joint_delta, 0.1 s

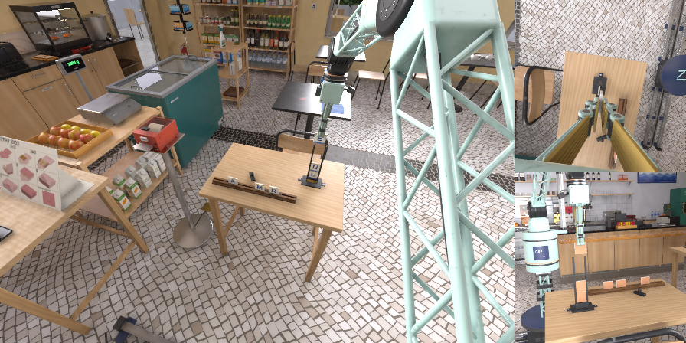R joints -12 50 69 1 62 -78, 966 204 339, -1 1 -100, -100 1 1, 5. Torso joints 205. Base. Camera 59 235 880, 70 22 -68, 30 -95 0

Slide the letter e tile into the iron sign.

R504501499494497499495 B500500500
